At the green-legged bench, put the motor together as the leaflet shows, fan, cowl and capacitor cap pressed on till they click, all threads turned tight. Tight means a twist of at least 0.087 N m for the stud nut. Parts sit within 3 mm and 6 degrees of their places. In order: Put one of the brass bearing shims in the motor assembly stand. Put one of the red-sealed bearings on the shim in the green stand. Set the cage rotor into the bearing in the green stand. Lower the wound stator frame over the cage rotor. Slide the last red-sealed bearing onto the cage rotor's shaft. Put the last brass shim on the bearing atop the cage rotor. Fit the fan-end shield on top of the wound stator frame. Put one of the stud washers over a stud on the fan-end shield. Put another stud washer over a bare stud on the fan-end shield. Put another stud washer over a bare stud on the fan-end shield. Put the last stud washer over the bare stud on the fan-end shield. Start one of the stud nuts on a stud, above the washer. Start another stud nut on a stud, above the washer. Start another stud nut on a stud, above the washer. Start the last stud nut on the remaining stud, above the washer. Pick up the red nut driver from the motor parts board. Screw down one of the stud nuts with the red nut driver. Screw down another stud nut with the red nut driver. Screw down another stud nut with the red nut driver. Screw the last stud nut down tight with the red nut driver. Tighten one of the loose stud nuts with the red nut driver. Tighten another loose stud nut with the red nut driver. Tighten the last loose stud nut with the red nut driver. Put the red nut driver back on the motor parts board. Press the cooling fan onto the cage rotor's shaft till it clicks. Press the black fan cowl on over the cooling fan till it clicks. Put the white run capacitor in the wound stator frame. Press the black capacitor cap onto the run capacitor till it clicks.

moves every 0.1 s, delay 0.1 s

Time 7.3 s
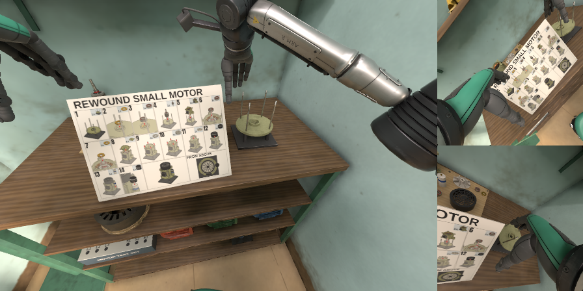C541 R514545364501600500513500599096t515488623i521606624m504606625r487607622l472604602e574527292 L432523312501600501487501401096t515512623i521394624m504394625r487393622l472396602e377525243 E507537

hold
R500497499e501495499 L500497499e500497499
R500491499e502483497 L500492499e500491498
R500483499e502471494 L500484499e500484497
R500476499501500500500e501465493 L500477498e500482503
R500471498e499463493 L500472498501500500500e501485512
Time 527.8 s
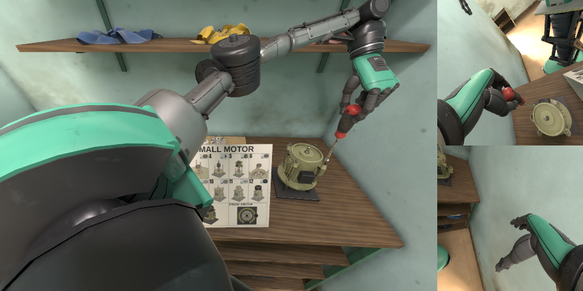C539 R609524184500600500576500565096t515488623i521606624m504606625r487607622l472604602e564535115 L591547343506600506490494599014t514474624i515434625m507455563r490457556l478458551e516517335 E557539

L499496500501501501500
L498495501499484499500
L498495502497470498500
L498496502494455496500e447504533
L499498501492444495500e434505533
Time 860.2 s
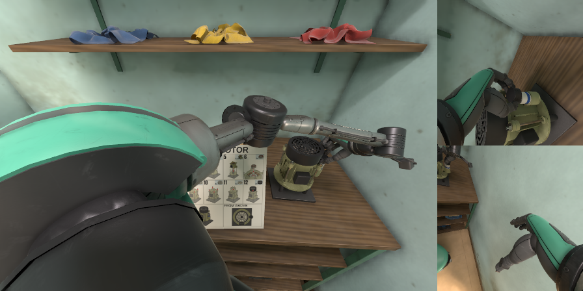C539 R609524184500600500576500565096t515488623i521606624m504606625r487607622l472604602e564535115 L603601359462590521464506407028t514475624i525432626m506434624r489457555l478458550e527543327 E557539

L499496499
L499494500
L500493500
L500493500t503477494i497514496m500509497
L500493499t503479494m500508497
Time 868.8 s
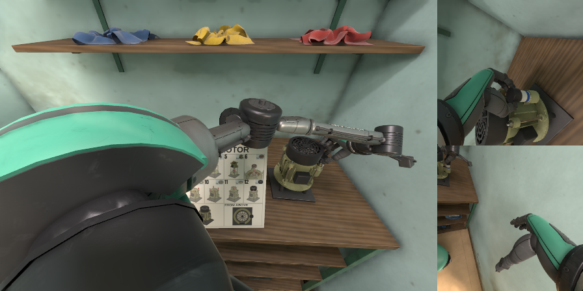C539 R609524184500600501576500565096t515488623i521606624m504606625r487607622l472604602e565536116 L603600360465592519463505407028t513475624i525432626m507434625r489457556l476458551e527545329 E557539

hold
hold
hold
L499496499
L499493500
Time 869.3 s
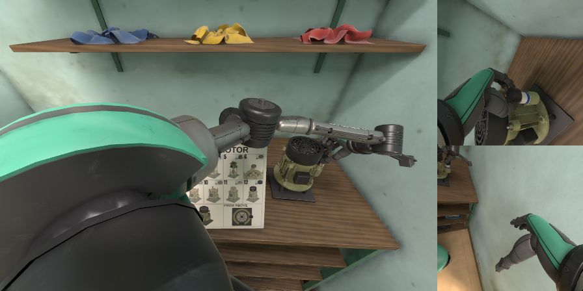C539 R609524184500600500576500565096t515488623i521606624m504606625r487607622l472604602e564535116 L603601359465592519463505407028t513475624i525432626m507434625r489457556l478458551e526545329 E557539

L499492500
L500493500t504477493i497514496m499509497
Lt504479494i497513496m499508497
hold
hold
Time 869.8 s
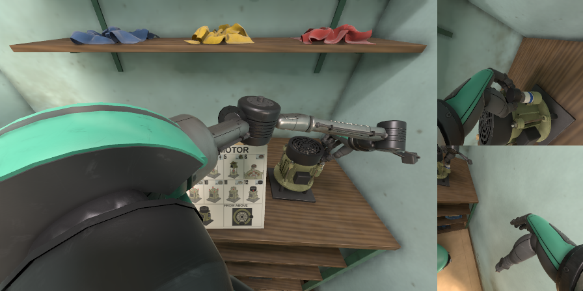C539 R609524184500600500576500565096t515488623i521606624m504606625r487607622l472604602e565535115 L603598359465592519464505407028t513476624i525432626m506433625r489457556l478458550e525544329 E557539

hold
L501494500500503500500
L502488499500506499500
L503480499499507499500
L502474500499505499500
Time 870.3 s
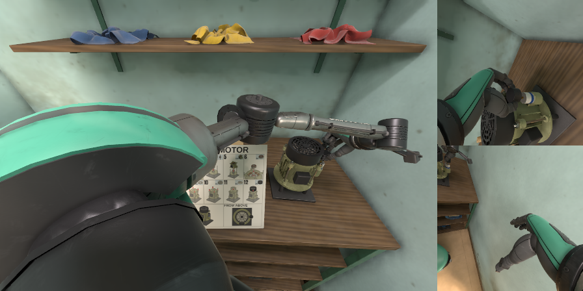C539 R609524184500600500576500565096t515488623i521606624m504606625r487607622l472604602e564535115 L603596359466592520461505408028t514476624i525432626m506434625r489457556l478458550e524543330 E557539

L498466500t502479494
L492463501e490481509
L478471502
L467481503t502479494
L462492503t502476493i498515496m500510497
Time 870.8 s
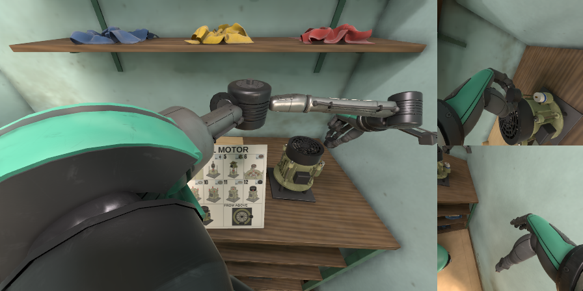C539 R609524184500600500576500565096t515488623i521606624m504606625r487607622l472604602e564535116 L600580359468592521456506410028t513476624i525432626m506433625r489457556l478458550e519536335 E557539

L465498503t503473491i497516495m500511495
L472503502t504470490i497517495m500513495
L479504501
L486506501500500501500t504473492i498516496m500511496
L491506501t504479494i498513496m500508497
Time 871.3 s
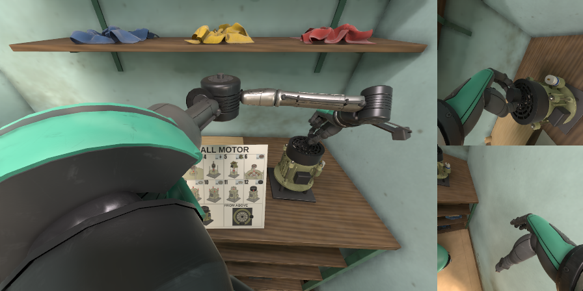C539 R609524184500600500576500565096t515488623i521606624m504606625r487607622l472604602e565535115 L585579360469593521456506410027t512475624i524432626m506434624r489457556l478458550e505536343 E557539

L495506500
L498504500
L499502500i498512497
hold
hold
